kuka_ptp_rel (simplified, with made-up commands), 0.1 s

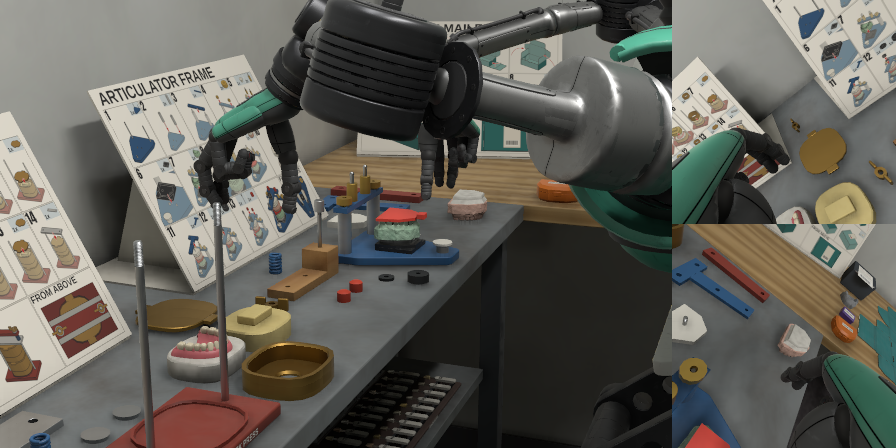R joints 131 64 -122 122 76 -105 141, 445 -325 96, 4 6 -100, 4 -100 -6, 92, tips 15 -6 125, 24 101 126, 6 102 126, -10 41 66, -22 40 59. L joints 125 48 -102 117 72 -74 72, 524 114 174, 0 0 -100, -100 1 0, 73, tips 15 -3 125, 24 -91 126, 6 -91 125, -10 -40 66, -22 -39 60. Torso joints 195. Base. Camera -30 1198 479, 37 -89 -27, -92 -38 -1

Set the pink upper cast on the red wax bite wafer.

R: PTP_REL {A1 0.21, A2 3.34, A3 -0.37, A4 -0.58, A5 -2.53, A6 0.39, A7 -3.59}
R: GRIP(95.0)
L: GRIP(73.4)
